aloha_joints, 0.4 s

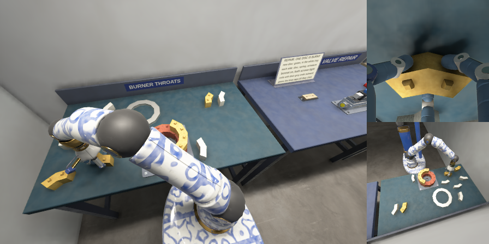R joints -59 41 -3 81 2 58 24, 357 456 35, 1 0 -100, 85 53 0, 44, tips 0 -30 146, 25 14 146, -27 16 146. Torso joints 485. Base. Camera 14 135 653, 61 -14 -78, -22 -98 0
[-1.028, 0.716, -0.050, 1.408, 0.032, 1.016, 0.414, 0.31, 0.000, -0.030, 0.146, 0.025, 0.014, 0.146, -0.027, 0.016, 0.146, 0.485, 0.000, 0.000, 0.000]

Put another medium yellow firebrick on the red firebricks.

[-1.026, 0.638, -0.060, 1.464, 0.035, 1.038, 0.440, 0.18, 0.000, -0.016, 0.140, 0.005, 0.005, 0.138, -0.006, 0.004, 0.136, 0.485, 0.000, 0.000, 0.000]
